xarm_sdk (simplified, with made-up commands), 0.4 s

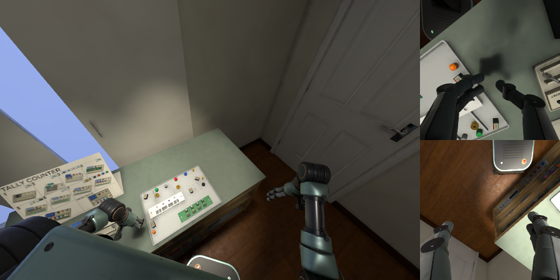R 452 -259 1014, 0 0 -100, 0 100 0, 126, tips 0 -75 146, 12 74 147, -12 74 147. L 220 435 848, 0 -1 -100, -17 98 -1, 19, tips 0 19 145, 12 -18 146, -12 -18 147. Base. Head 14 46. Camera 130 21 1664, 68 16 -72, 23 -97 0
right.set_servo_cartesian([451.5, -258.8, 1014.3, -180.0, 0.0, -180.0])
right.set_gripper_position(850)
right.move_thumb(0.0, -74.9, 145.6)
right.move_index(11.5, 73.6, 146.7)
right.move_middle(-11.5, 73.6, 146.7)
left.set_servo_cartesian([220.1, 434.8, 848.2, -179.7, -0.1, -170.0])
left.set_gripper_position(131)
left.move_thumb(0.0, 18.7, 145.2)
left.move_index(11.5, -17.8, 146.4)
left.move_middle(-11.5, -18.0, 146.6)
base.move(0.0, 0.0, 0.0)
head.move(13.6, 45.9)

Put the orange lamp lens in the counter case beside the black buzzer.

right.set_servo_cartesian([451.7, -259.3, 1013.7, -180.0, -0.1, -180.0])
left.set_servo_cartesian([219.9, 356.3, 839.1, -179.8, -0.1, -194.2])
left.set_gripper_position(130)
left.move_thumb(0.0, 19.0, 145.2)
left.move_index(11.5, -17.9, 146.0)
left.move_middle(-11.5, -18.1, 146.1)
base.move(0.2, 0.2, 0.0)
